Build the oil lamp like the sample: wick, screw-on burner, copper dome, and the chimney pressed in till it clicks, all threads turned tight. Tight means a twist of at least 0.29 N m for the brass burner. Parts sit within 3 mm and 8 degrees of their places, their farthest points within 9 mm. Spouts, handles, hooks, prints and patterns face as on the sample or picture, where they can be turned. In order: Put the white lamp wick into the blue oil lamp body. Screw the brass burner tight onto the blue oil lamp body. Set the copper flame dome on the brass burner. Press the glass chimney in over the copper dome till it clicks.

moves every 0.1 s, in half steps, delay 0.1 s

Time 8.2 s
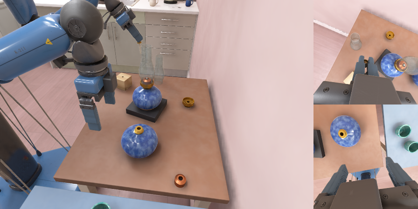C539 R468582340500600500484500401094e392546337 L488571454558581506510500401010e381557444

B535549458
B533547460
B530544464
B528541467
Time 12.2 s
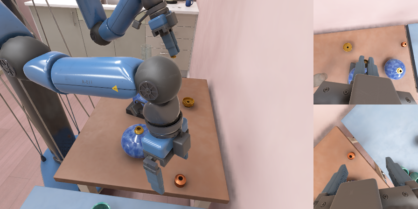C539 R512595305516598488441500419094e430544344 L517564397544587479457500410010e442563448

R502498498 L445540401500512500500
L445550407500512500500
L444558413498512500500
L445566421498512498500
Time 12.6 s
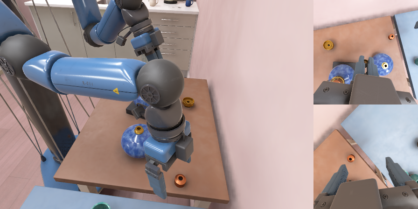C539 R513595303516598488441500419094e430543343 L505573375542588476449501414010e438563442

L445570427498514498500
L450564438498512500500
L459556451498510500500
L473538466
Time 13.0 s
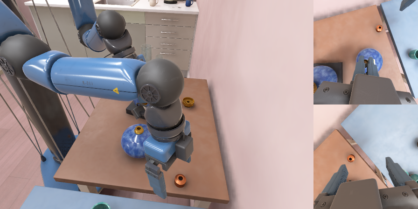C539 R513595303516598488441500419094e430543343 L493587359540587472442501419010e432564440

L484522481498504500500
L493510491
hold
hold
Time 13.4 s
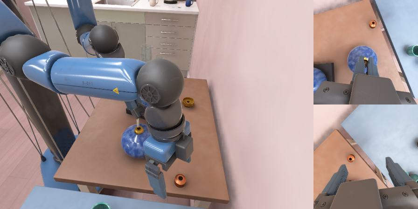C539 R513595303516598488441500419094e430543343 L489593353539587470439500421010e431564440

hold
hold
hold
R498498500
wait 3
L502502502
